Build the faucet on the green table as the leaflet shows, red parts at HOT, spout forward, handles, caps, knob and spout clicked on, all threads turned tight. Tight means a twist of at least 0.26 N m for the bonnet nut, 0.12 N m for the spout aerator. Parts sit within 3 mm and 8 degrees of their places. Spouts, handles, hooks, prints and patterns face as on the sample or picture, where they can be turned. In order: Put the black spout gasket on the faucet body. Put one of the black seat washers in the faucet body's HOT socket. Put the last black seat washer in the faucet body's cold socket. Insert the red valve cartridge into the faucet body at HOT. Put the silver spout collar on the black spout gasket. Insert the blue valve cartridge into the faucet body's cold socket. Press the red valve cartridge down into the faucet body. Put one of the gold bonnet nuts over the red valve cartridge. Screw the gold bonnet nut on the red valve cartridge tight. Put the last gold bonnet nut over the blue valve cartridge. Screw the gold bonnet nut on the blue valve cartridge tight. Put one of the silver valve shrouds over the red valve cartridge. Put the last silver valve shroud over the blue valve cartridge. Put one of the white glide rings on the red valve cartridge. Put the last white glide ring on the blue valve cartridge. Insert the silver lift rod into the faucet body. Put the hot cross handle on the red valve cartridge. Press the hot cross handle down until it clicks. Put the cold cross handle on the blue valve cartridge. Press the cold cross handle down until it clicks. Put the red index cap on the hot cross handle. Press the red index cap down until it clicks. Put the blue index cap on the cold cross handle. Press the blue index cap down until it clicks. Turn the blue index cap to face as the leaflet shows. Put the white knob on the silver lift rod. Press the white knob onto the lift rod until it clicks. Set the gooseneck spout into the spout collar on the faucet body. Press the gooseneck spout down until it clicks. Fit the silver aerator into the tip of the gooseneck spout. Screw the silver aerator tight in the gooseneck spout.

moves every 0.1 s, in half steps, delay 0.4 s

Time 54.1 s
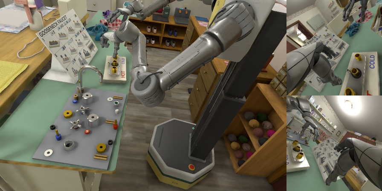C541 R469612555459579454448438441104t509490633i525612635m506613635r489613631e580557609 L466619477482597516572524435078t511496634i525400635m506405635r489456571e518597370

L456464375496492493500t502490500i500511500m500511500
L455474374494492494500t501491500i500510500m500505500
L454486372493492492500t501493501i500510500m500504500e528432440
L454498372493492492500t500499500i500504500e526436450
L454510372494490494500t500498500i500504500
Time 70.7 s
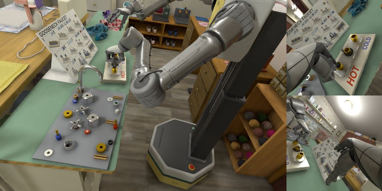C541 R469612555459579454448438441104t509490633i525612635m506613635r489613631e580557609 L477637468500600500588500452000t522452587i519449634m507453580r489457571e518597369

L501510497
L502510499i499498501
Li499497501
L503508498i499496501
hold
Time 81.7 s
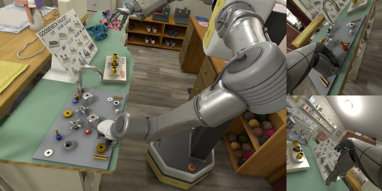C541 R469612555459579454448438441104t509490633i525612635m506613635r489613631e580557609 L485654352500600500576500435015t516467634i526435636m507436635r489457571e560540315

Lt501491498i499503499m500503499r500500497
Lt501493499i499504499r500500497
Lt500494499r500500497
Lr500500497
hold
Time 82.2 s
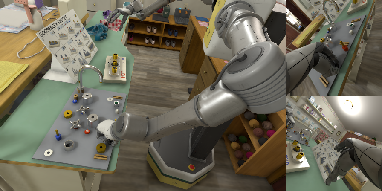C541 R469612555459579454448438441104t509490633i525612635m506613635r489613631e580557609 L486654352500600500576500435013t516467634i526437636m507438635r489457570e560540315

Lt501493498r500499498
L503486501
L503464501
L506438510t500494498r500499498
L510418529
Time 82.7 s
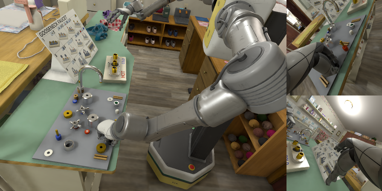C541 R469612555459579454448438441104t509490633i525612635m506613635r489613631e580557609 L486654352500600500576500435013t516466634i525437636m507438636r489457565e560540315

L513426562
L520452602
L523474628
L523484635
L521484636e477570500
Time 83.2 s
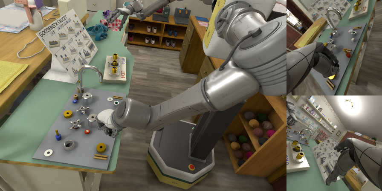C541 R469612555459579454448438441104t509490633i525612635m506613635r489613631e580557609 L486640356500600500576500435013t516466634i525437636m507438636r489455562e561529316

L521486636503502501500
L519486632
L514486635
L508488637
L502488635
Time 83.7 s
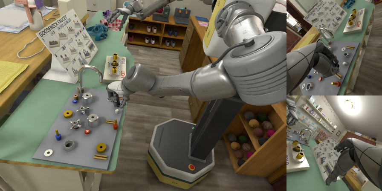C541 R469612555459579454448438441104t509490633i525612635m506613635r489613631e580557609 L491634391500600500576500435013t516466634i525437636m507438636r489455562e558535316

L495488635e408604581
L490490635e403594600
L482492633e407582614
L478492633e412568623
L472492632t500493499
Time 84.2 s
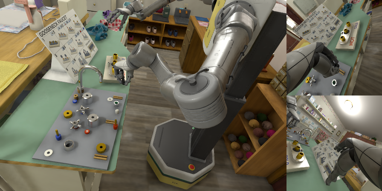C541 R469612555459579454448438441104t509490633i525612635m506613635r489613631e580557609 L493631428500600500575500434013t516466634i525437636m507438636r489455562e543565325

L467494630t500494499
L464494629t500493499i500504499
L463496628t500493498
L462496626501500502500t500493498e454504628
L460494623t500494498
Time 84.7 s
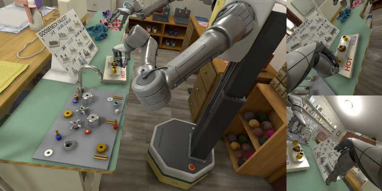C541 R469612555459579454448438441104t509490633i525612635m506613635r489613631e580557609 L486629464501600500575500434013t516466634i525437636m507438636r489455562e519585355

L465502608t500494498
L474516582t500494498
L482528549t500494498
L490534515t500494499
L498528497
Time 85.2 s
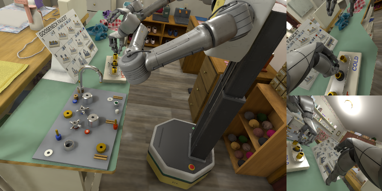C541 R469612555459579454448438441104t509490633i525612635m506613635r489613631e580557609 L476628499501600499575499434012t516466634i526437636m507438636r489455562e505589391

L500514493
hold
hold
hold
hold
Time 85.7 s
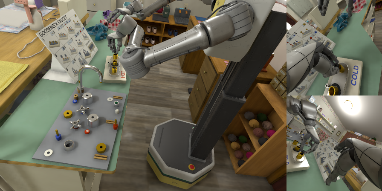C541 R469612555459579454448438441104t509490633i525612635m506613635r489613631e580557609 L473635509500600500575500434012t516466634i526437636m507438636r489455562e505592404

hold
hold
hold
L501498495
L500498493
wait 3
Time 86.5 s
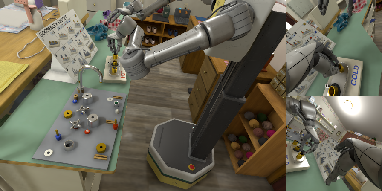C541 R469612555459579454448438441104t509490633i525612635m506613635r489613631e580557609 L473636509500600500575500434012t516466634i526437636m507438636r489455562e505592403

L503500498
L504504500
L504506500
L503506498
L502506496
L502506496
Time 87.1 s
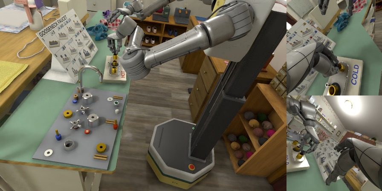C541 R469612555459579454448438441104t509490633i525612635m506613635r489613631e580557609 L473636508500600500575500434012t516466634i526437636m507438636r489455562e505592403

L502506496
L502502499
hold
hold
hold
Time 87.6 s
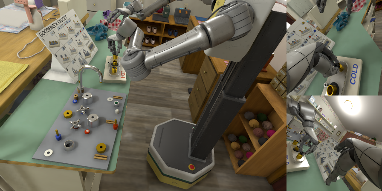C541 R469612555459579454448438441104t509490633i525612635m506613635r489613631e580557609 L473638508500600500575500434012t516466634i526437636m507438635r489455562e506594403

Lt500496499i499502499m500501499
L502498496t500499500i500501500m500501500
Lt500501500i500499500m500499500
Lm500499500
Lt500501500i500499500m500499500
